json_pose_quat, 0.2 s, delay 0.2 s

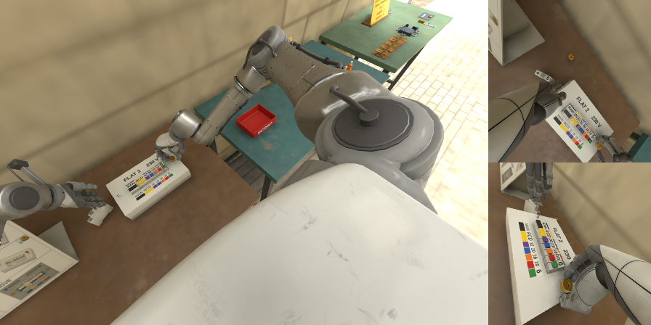R 634 -132 77, 0 0 -100, 76 65 0, 32, tips 15 27 134, 26 75 135, 7 75 135, -11 44 71. L 617 84 194, 15 -88 -45, -27 -48 84, 40, tips 30 -104 101, 29 -155 104, 5 -166 111, -19 -156 105. Base. Head -43 58. Camera 104 -47 760, 38 -36 -85, -69 -73 0
{"right": {"position": [0.634, -0.132, 0.077], "rotation": [0.000, 0.417, 0.909, 0.000], "gripper": 0.032, "thumb": [0.015, 0.027, 0.134], "index": [0.026, 0.075, 0.135], "middle": [0.007, 0.075, 0.135], "ring": [-0.011, 0.044, 0.071]}, "left": {"position": [0.617, 0.084, 0.194], "rotation": [0.505, 0.849, -0.079, 0.134], "gripper": 0.040, "thumb": [0.030, -0.104, 0.101], "index": [0.029, -0.155, 0.104], "middle": [0.005, -0.166, 0.111], "ring": [-0.019, -0.156, 0.105]}, "base": [0.000, 0.000, 0.000], "head": [-0.756, 1.018]}

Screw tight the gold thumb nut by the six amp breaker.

{"right": {"position": [0.634, -0.131, 0.078], "rotation": [0.000, 0.418, 0.909, 0.000], "gripper": 0.019, "thumb": [0.016, 0.033, 0.134], "index": [0.026, 0.067, 0.135], "middle": [0.007, 0.067, 0.135], "ring": [-0.011, 0.044, 0.070]}, "left": {"thumb": [0.031, -0.104, 0.101], "middle": [0.005, -0.165, 0.111]}}
